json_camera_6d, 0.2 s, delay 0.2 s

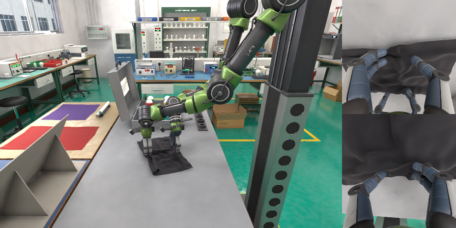R 26 181 1133, 1 92 38, -24 -37 90, 56, tips 0 -37 146, 12 37 147, -12 36 146. L -126 185 1089, 1 92 39, -20 -38 90, 52, tips 0 35 145, 12 -34 147, -12 -34 146. Base. Camera 634, -1 -92 -39
{"right": {"position": [0.026, 0.181, 1.133], "rotation": [-0.970, 0.099, -0.224, -0.245, -0.372, 0.895], "gripper": 0.056, "thumb": [0.000, -0.037, 0.146], "index": [0.012, 0.037, 0.147], "middle": [-0.012, 0.036, 0.146]}, "left": {"position": [-0.126, 0.185, 1.089], "rotation": [-0.980, 0.083, -0.180, -0.198, -0.379, 0.904], "gripper": 0.052, "thumb": [0.000, 0.035, 0.145], "index": [0.012, -0.034, 0.147], "middle": [-0.012, -0.034, 0.146]}, "base": [0.000, 0.000, 0.000]}

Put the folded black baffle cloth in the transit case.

{"right": {"position": [0.044, 0.157, 1.133], "rotation": [-0.963, 0.110, -0.247, -0.270, -0.369, 0.889], "gripper": 0.051, "thumb": [0.000, -0.035, 0.145], "index": [0.012, 0.034, 0.146], "middle": [-0.012, 0.034, 0.146]}, "left": {"position": [-0.125, 0.185, 1.089], "rotation": [-0.980, 0.082, -0.180, -0.198, -0.380, 0.904], "gripper": 0.052, "thumb": [0.000, 0.036, 0.146], "index": [0.012, -0.034, 0.147], "middle": [-0.012, -0.034, 0.146]}, "base": [0.000, 0.000, 0.000]}
